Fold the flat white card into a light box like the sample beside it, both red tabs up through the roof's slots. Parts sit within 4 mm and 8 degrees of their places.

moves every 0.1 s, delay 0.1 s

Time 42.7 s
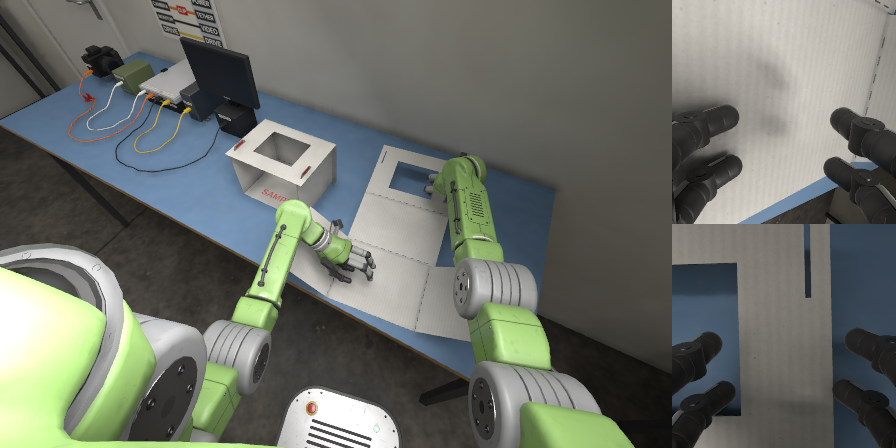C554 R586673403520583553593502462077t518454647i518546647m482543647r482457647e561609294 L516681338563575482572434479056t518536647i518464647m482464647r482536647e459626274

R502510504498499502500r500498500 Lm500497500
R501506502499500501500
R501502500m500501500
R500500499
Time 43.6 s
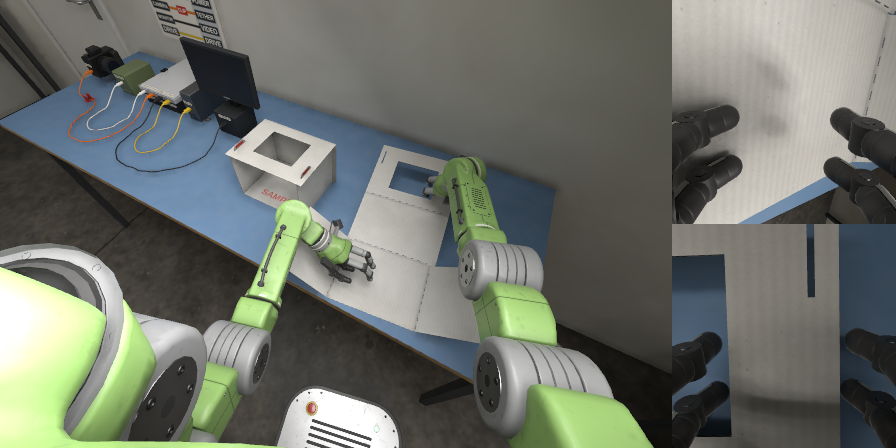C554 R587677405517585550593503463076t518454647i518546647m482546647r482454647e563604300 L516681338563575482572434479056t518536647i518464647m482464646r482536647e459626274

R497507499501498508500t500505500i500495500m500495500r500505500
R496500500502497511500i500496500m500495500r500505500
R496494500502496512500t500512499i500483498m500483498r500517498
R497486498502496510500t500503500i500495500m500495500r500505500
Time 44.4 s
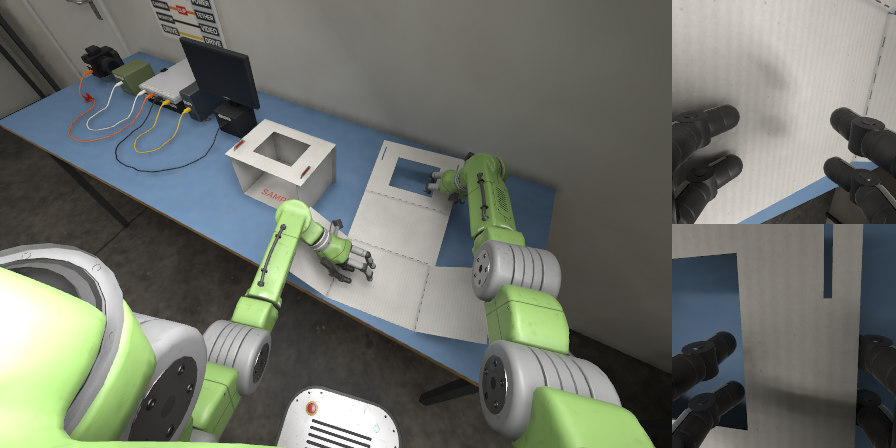C554 R584671404496584555593523471060t518462647i518537647m482537646r482463647e567604296 L516681337563575482572434479056t518536647i518464647m482464647r482536647e459626274

R494459480508494500500
R493461476508494501500
R491462474509494502500
R490464471510492503500
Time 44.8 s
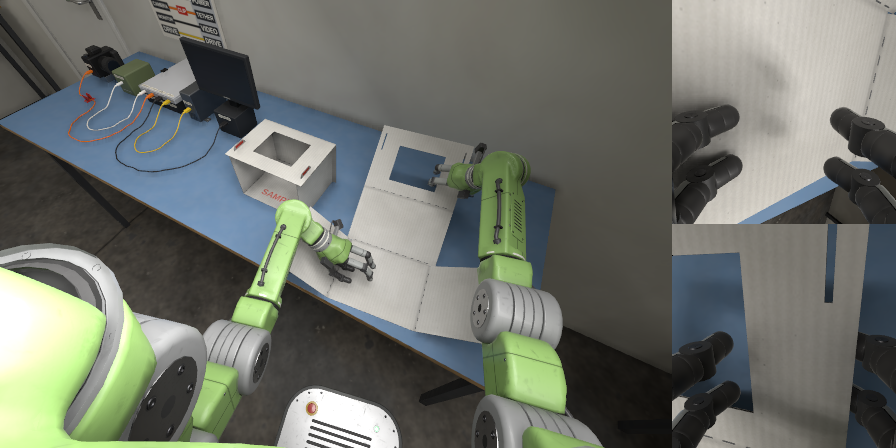C554 R581654396491577564595526481063t518461647i518539647m482539646r482461647e565610282 L516681338563575482572434479056t518536647i518464647m482464647r482536647e459626274

R490467469511491504500e498514466
R490469467511489505500e500513468
R489472466511486506500e501510470
R489475465512483506500m500499500e502508473
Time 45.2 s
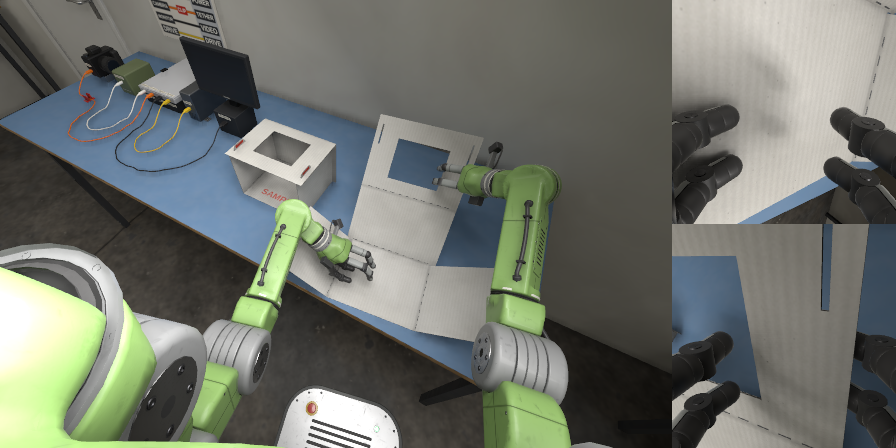C554 R577639384479565573595533498063t518461647i518539647m482540646r482461647e564616267 L516681338563575482572434479056t518536647i518464647m482464647r482536647e459626274

R489478463512481505500e502507476
R489481463511480503500e502505481
R488484465510479501500e503503487 Lm500497500
R488487466509479500500e503502491
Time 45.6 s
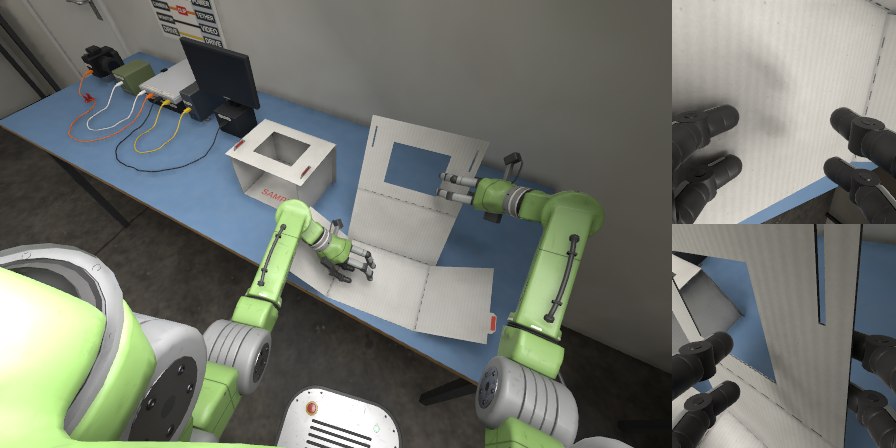C554 R571629368456550575589536528063t518461647i518539647m482540646r482461647e564619256 L516681338563575482572434479056t518536647i518464647m482464647r482536647e459626274

R489489466508479499500 Li500495500
R488492464508478498500
R488494464508478496500m500498501
R488497464507478495500 Li500495501
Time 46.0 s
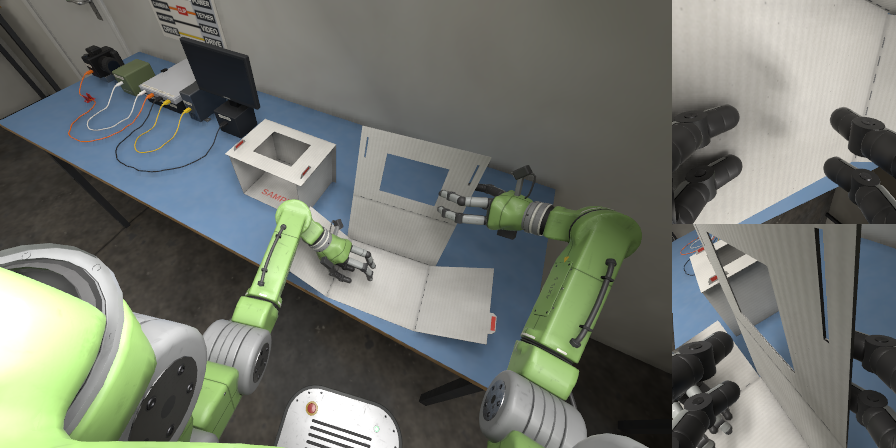C554 R565624353436542564576528558063t518461647i518539647m482540646r482461647e564619252 L516681338563575482572434479056t518536647i518464646m482464646r482536647e459626274

R488498465508479495500
R489503467510481494500m500498500 Lm500497501
R490506470513483493500
R490509473515485493500m500498499
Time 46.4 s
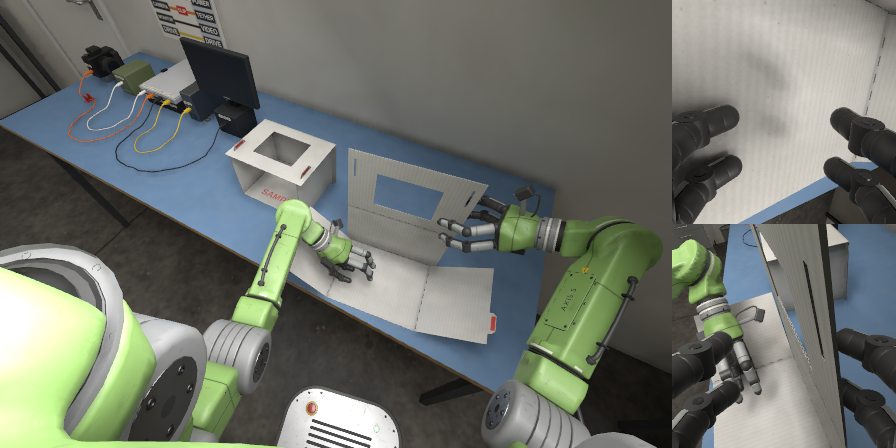C554 R560623338423540549558512581063t518461647i518539647m482539647r482461647e564619248 L516681338563575482572434479056t518536647i518464647m482464646r482536647e459626274

R491512475515486492500
R493514478516487492500
R494516482517488492500
R494518485517489491500
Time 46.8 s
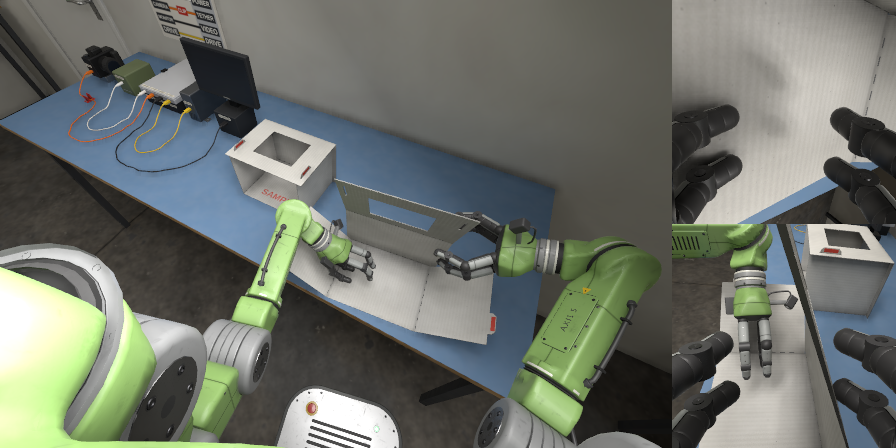C554 R557627327419539543540485590063t518461647i518539647m482541647r482461647e560621243 L516681338563575482572434479056t518536647i518464647m482464647r482536647e459626275

R495518486517490491500m500495500
R496517488515492491500 L499499499
R496515491513493491500 L496493500
R497512494509494493500m500495500 L487482503i500496500
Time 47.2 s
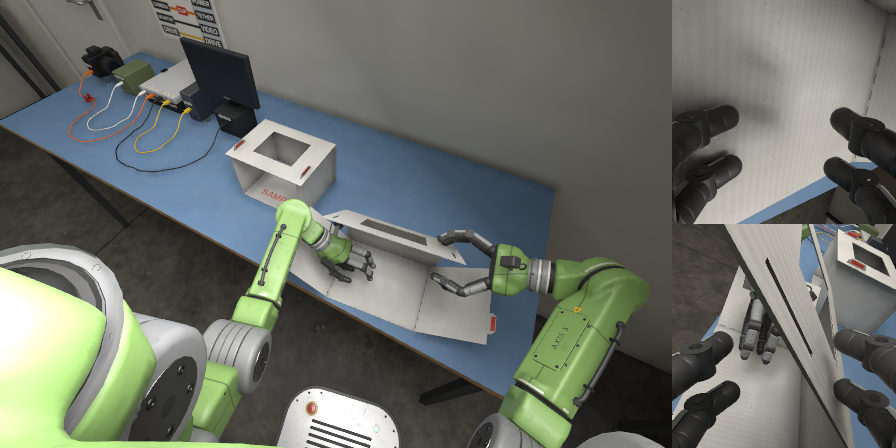C554 R555635321418540541524458587063t518461647i518539647m482541647r482461647e557625238 L516681338563575482572434479057t518536647i518463647m482463647r482536647e459626275

R498508496506496496500 L478472508500499499500i500501500m500501500
R498506497505497497500m500495500 L469469514500497498500i500504499m500502499
R498506498504498497500 L464470519499495496500
R498506498504498497500 L462471522499494495500
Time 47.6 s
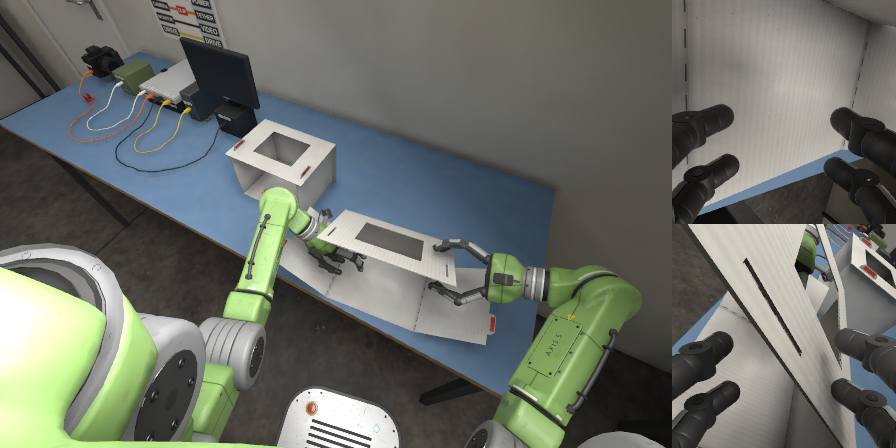C554 R554639320419541541514446583063t518461647i518539647m482539647r482461647e555627237 L507671341565574483572433481059t518536647i518461647m482462647r482536647e457622275

R499505498504498497500 L461471524499493495500m500501500
R499506498504498497500 L462472525499492495500
R499506498505497496500 L463472526499491494500
R499508498506497495500m500498500 L465474527499490494500
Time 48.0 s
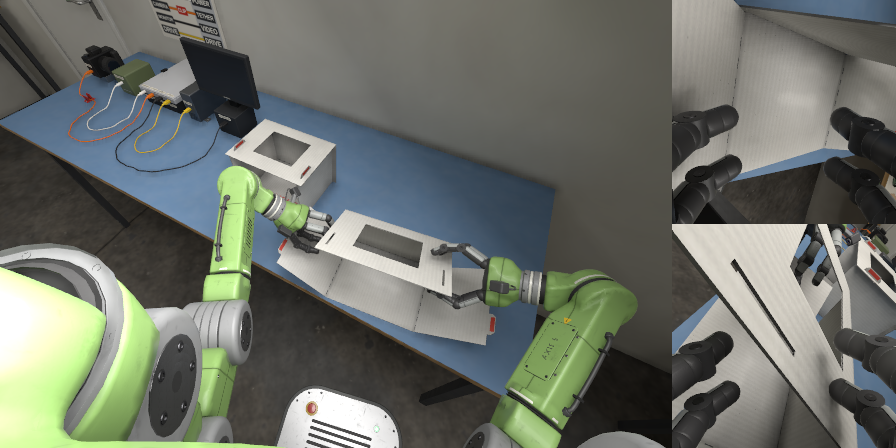C554 R554641319420542542509440579063t518461647i518539647m482538647r482461647e555629236 L491659352572569490568427490057t518536647i518463646m482464646r482536647e453616282

R499510498507496495500e499502499 L468479528499490494500e485493520
R499511498508495494500e500499500 L471495527500493495500e485499523
R500510498508496494500e500498500 L475513525500496497500e487503523
R500509500506497495500m500499500 L487526516
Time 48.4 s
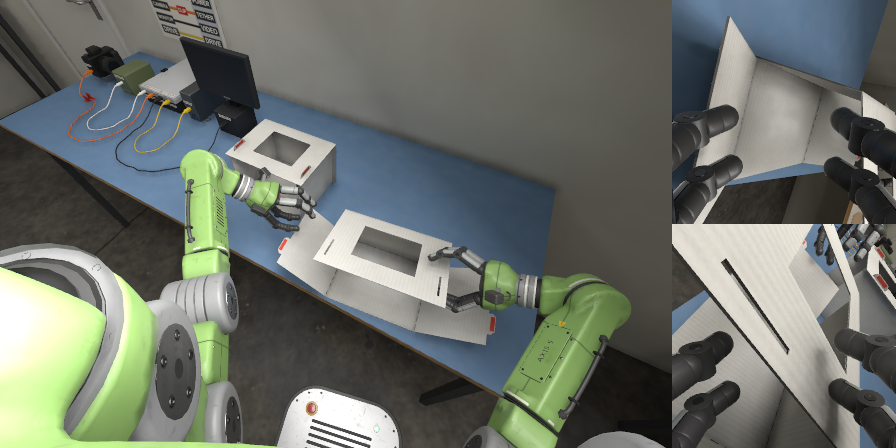C554 R554645319420544542500431573063t518461647i518539647m482538646r482461647e554629235 L477651365579562498562421499057t518536647i518463646m482464646r482536647e446612291

R501506502504498496500 L500532505
R503502505502499498500 L511525496
R504500508m500499500 L515514493
R504500510 L510506494
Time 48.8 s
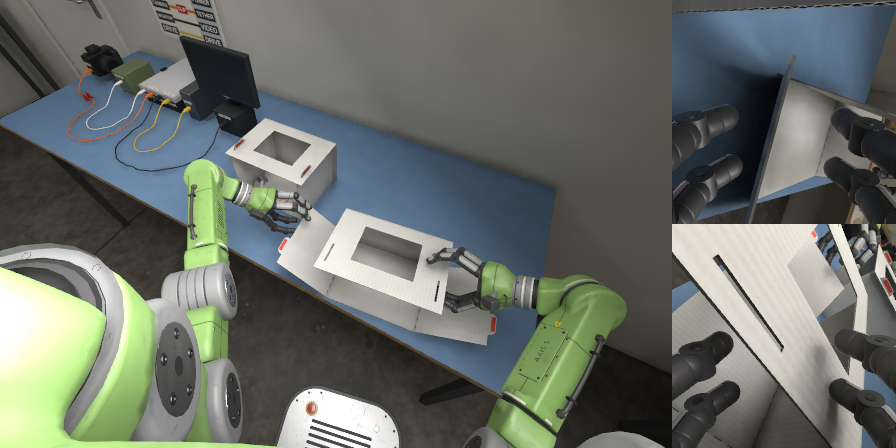C554 R555647320422546542493426567063t518461647i518539647m482538646r482461647e555629235 L476662368580561499561420500057t518536647i518463646m482464646r482536647e446616294

R504500511m500499500 L504501498
R503500509
R502499506
Re504509505
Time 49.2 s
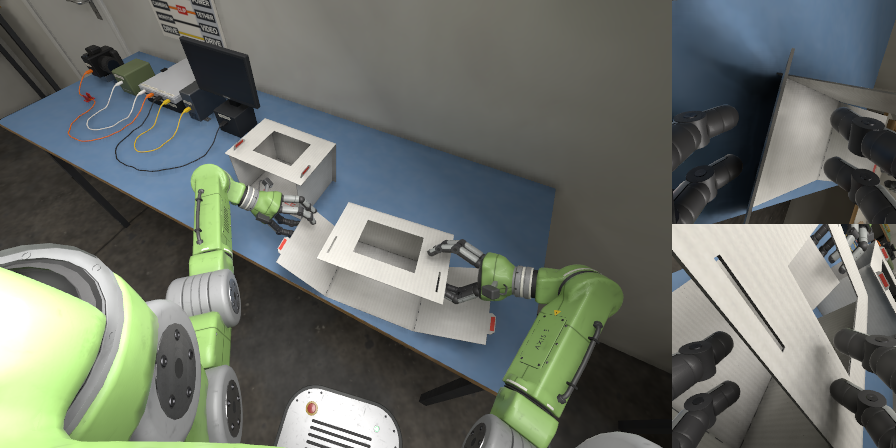C554 R557647324421546542493427567063t518461647i518539647m482539646r482461647e557629239 L478663368579561500561421500057t518536647i518463646m482464646r482536647e446617293

R500500499
Re502506502
R500500499
hold
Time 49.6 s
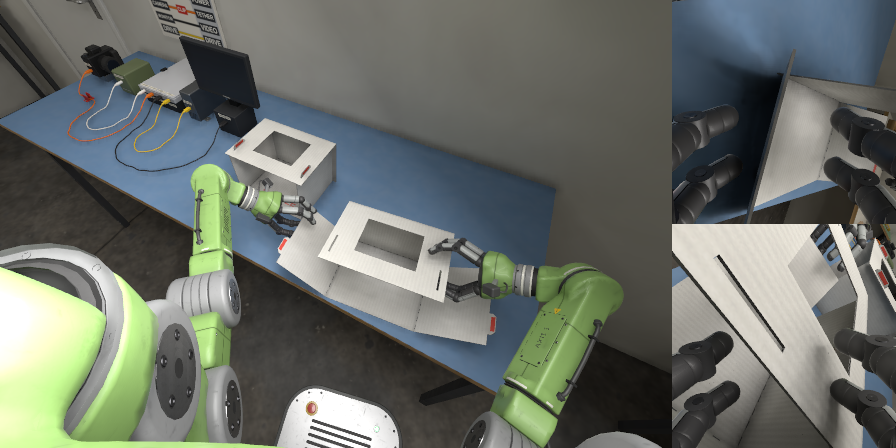C554 R557647325422546542493427568063t518461647i518539647m482539646r482461647e558631240 L478663367579561500561421500057t518536647i518463646m482464646r482536647e446617293

L501499499
R499500498 L503495498500500499500
R499499497 L507488496500501497500
R499499496 L512479493500503494500
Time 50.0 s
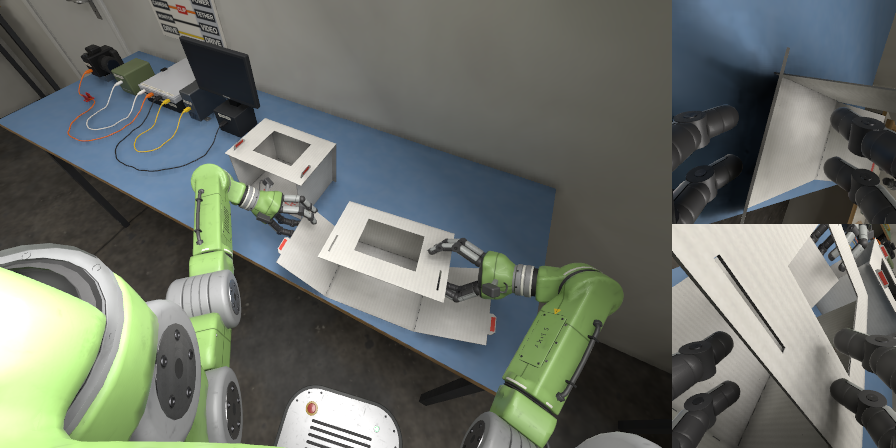C554 R557647325422546542493427568063t518461647i518539647m482539646r482461647e558631239 L479662367580560500560420500057t518536647i518463646m482464646r482536647e447617292

R499499496 L517473491500505492500
L520471490500506490500
L523472489499506489500
L526477488499505491500
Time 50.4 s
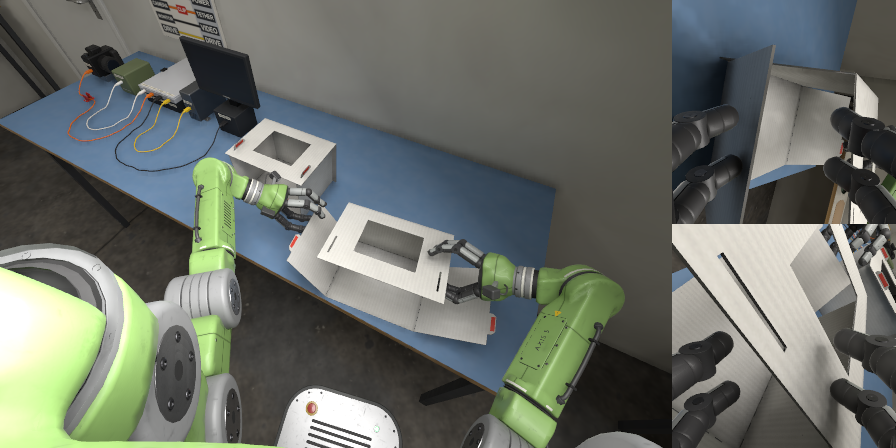C554 R557647324422546542493427568063t518461647i518539647m482539646r482461647e557631239 L487650363586550494550413496057t518536647i518464646m482464647r482536647e448613292

Re501499501 L528482487499503494500e508502491
L527488488
Rm500499501 L525496488
L520504491
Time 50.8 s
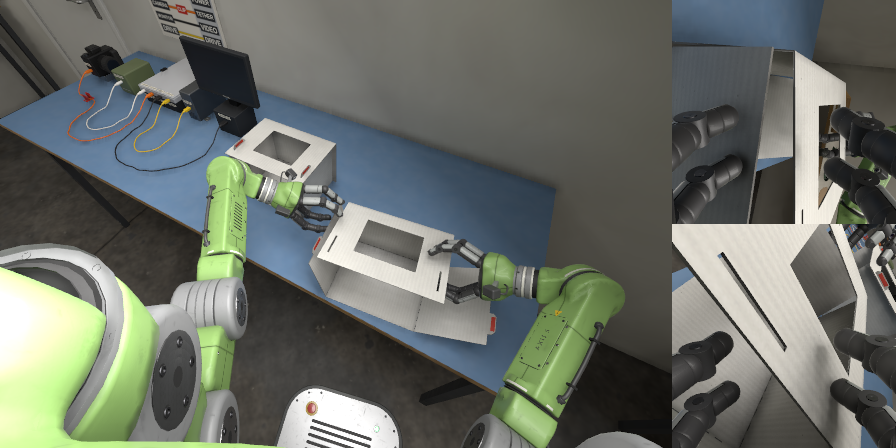C554 R557647324422546542493427568063t518461647i518539647m482539646r482461647e557631239 L499644358589544490544410496057t518536647i518464646m482464647r482536647e451613288

R500499499 L515510493
R501497499m500498500 L509510495
R503496498501500499500 L505507497
R509495495504499496500
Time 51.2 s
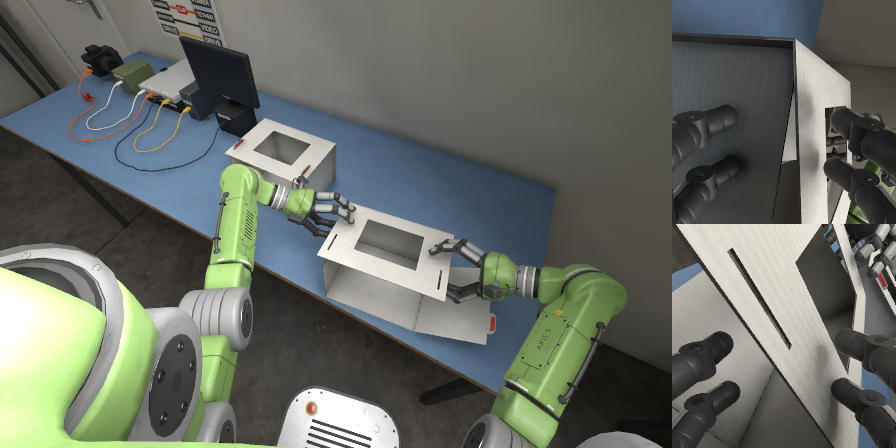C554 R557646324422546542493426567063t518461647i518539647m482540647r482461647e557630239 L504647356589544490544410496057t518536647i518464646m482464647r482536647e453615285

R516494492507499492500
R523495490509499489500
R529497489511498487500m500500499
R535498490512498487500
